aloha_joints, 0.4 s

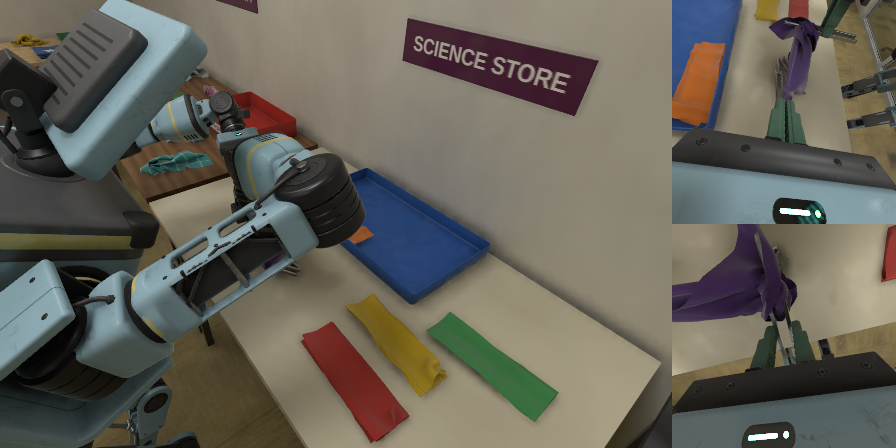R joints 143 18 -109 109 107 -71 94, 431 -29 143, 1 2 -100, -15 -99 -2, 22. L joints 97 46 -55 82 121 -85 -67, 552 195 179, -15 -78 -61, -98 19 0, 2. Torso joints 367. Base. Camera 119 -638 714, 53 58 -62, 75 -66 2
[1.695, 0.810, -0.968, 1.437, 2.107, -1.488, -1.174, 0.01, 2.497, 0.306, -1.911, 1.908, 1.866, -1.236, 1.642, 0.20, 0.367, 0.000, 0.000, 0.000]

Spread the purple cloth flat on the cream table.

[1.696, 0.816, -0.960, 1.416, 2.108, -1.508, -1.189, 0.00, 2.496, 0.306, -1.912, 1.907, 1.869, -1.242, 1.648, 0.12, 0.367, 0.000, 0.000, 0.000]
